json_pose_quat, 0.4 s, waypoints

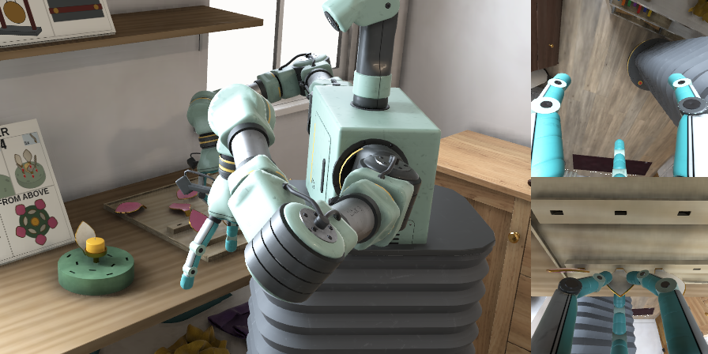R 234 -474 76, -23 27 -94, -96 -21 18, 25, tips 0 -21 147, 18 10 146, -18 10 147. L 270 266 289, 0 0 -100, 0 -100 0, 142, tips 0 82 147, 71 -41 147, -71 -41 147. Base. Camera 371 1390 862, -11 -93 -35, -99 10 6
{"right": {"position": [0.234, -0.474, 0.076], "rotation": [0.030, -0.757, 0.628, 0.177], "gripper": 0.025, "thumb": [0.000, -0.021, 0.147], "index": [0.018, 0.010, 0.146], "middle": [-0.018, 0.010, 0.147]}, "left": {"position": [0.270, 0.266, 0.289], "rotation": [0.000, -1.000, 0.000, 0.001], "gripper": 0.142, "thumb": [0.000, 0.082, 0.147], "index": [0.071, -0.041, 0.147], "middle": [-0.071, -0.041, 0.147]}, "base": [0.000, 0.000, 0.000]}

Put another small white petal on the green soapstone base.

{"right": {"position": [0.234, -0.475, 0.076], "gripper": 0.014, "thumb": [0.000, -0.014, 0.147], "index": [0.014, 0.008, 0.146], "middle": [-0.014, 0.008, 0.147]}}
